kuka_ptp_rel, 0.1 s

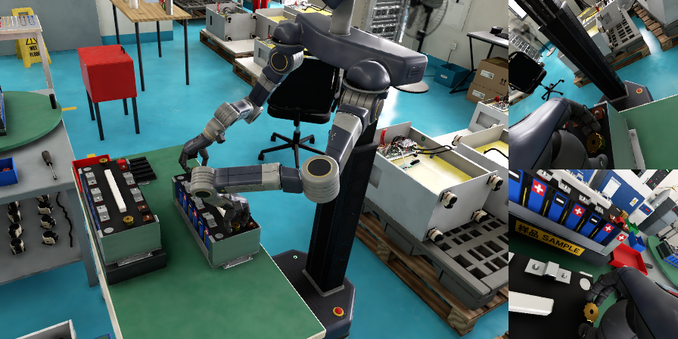R joints 58 31 -92 111 0 -88 60, 455 -167 137, 1 2 -100, 94 -33 0, 33, tips 15 23 124, 24 71 126, 6 71 125, -10 41 61, -22 40 55. L joints 30 71 -93 60 104 -101 -128, 449 170 135, 1 0 -100, 94 35 1, 33, tips 15 -23 124, 24 -70 125, 6 -71 126, -10 -40 60, -22 -39 54. Torso joints 677. Base. Camera 869 1010 962, -41 -73 -55, -89 46 6

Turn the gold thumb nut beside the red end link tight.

R: PTP_REL {A1 3.56, A2 4.34, A3 -1.87, A4 -0.28, A5 9.13, A6 7.58, A7 -10.31}
R: SET_little({little_x 0.2, little_y -0.3, little_z 1.2})
L: PTP_REL {A1 4.08, A2 -1.18, A3 0.61, A4 3.16, A5 0.43, A6 4.49, A7 8.96}
L: SET_middle({middle_x 1.0, middle_y 0.2, middle_z 0.0})
